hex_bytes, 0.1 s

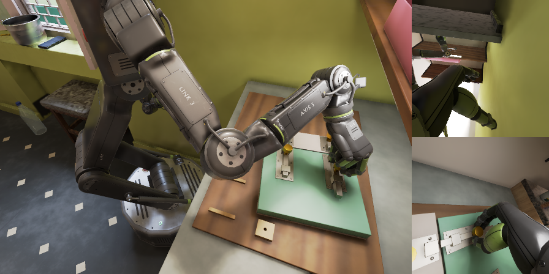R 335 462 342, 0 100 1, 52 1 -85, 19, tips 15 30 124, 24 63 125, 7 64 125, -10 43 56, -22 42 51. L -131 547 919, 47 -73 50, -76 -3 65, 96, tips 15 12 123, 21 -106 124, 4 -106 125, -13 -107 122, -28 -104 102. Base. Camera 1344, -2 72 70, 100 3 0

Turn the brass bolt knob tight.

8008008008017FC754CD18007D98027FF8198018018197FF800800800800800800800800800800800800000800800800800800800800800800800800800800800800800800800
